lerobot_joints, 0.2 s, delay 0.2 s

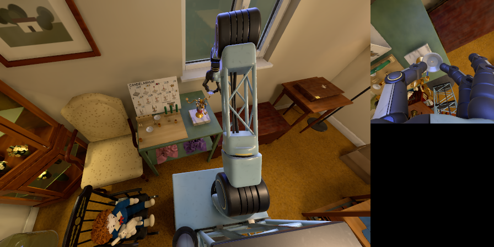R joints 0 43 -13 87 10 51 97, 805 -117 1043, 0 -1 -100, -40 -92 1, 30, tips 0 -25 176, 30 95 176, 0 29 178, -30 101 175. Torso joints 599. Base. Head -7 54. Camera 13 194 1741, 58 -7 -81, -13 -99 0
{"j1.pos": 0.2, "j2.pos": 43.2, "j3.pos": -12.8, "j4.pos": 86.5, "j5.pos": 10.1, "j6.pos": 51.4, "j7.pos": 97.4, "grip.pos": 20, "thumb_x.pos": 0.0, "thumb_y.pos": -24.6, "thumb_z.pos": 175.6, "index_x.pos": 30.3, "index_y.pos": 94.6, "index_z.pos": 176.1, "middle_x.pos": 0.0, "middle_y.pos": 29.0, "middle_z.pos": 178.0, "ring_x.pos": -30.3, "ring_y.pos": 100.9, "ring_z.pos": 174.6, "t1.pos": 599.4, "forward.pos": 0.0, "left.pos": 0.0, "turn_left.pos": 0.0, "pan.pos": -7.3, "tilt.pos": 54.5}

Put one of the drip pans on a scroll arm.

{"j1.pos": 0.4, "j2.pos": 44.2, "j3.pos": -12.7, "j4.pos": 86.1, "j5.pos": 10.3, "j6.pos": 50.7, "j7.pos": 97.2, "grip.pos": 10, "thumb_x.pos": 0.0, "thumb_y.pos": -16.4, "thumb_z.pos": 172.8, "index_x.pos": 30.3, "index_y.pos": 95.0, "index_z.pos": 175.9, "middle_x.pos": 0.0, "middle_y.pos": 15.3, "middle_z.pos": 174.0, "ring_x.pos": -30.3, "ring_y.pos": 107.3, "ring_z.pos": 170.1, "t1.pos": 599.5, "forward.pos": 0.0, "left.pos": 0.0, "turn_left.pos": 0.0, "pan.pos": -7.3, "tilt.pos": 54.5}
